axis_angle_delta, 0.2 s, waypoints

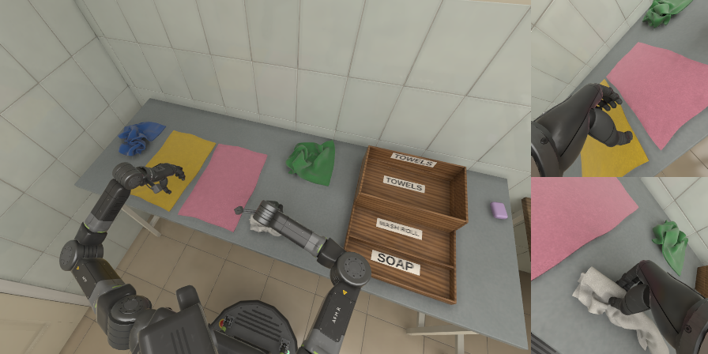R 504 29 33, -20 -4 -98, 96 20 -20, 8, tips 18 31 126, 22 55 127, 4 53 125, -13 49 123, -27 49 109. L 485 418 153, 0 0 -100, -98 21 0, 59, tips 15 -10 125, 21 -84 125, 4 -84 125, -13 -85 122, -28 -87 109. Base. Camera 140 -170 1010, 48 24 -84, 35 -94 -7

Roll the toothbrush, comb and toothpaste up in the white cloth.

right position: 0.7 0.0 -0.2; rotation: 0.15 -0.99 -0.01 2.0; gripper: 0.0; thumb: -0.1 2.1 -0.6; index: -0.2 -1.2 -0.5; middle: 0.0 -0.5 -0.2; ring: 0.1 -0.4 -0.1; little: 0.0 0.0 0.0
left position: 0.0 0.0 0.0; gripper: 6.0; thumb: 0.0 0.0 0.0; index: 0.0 0.0 0.0; middle: 0.0 0.0 0.0; ring: 0.0 0.0 0.0; little: 0.0 0.0 0.0
base: 0.0 0.0 0.0
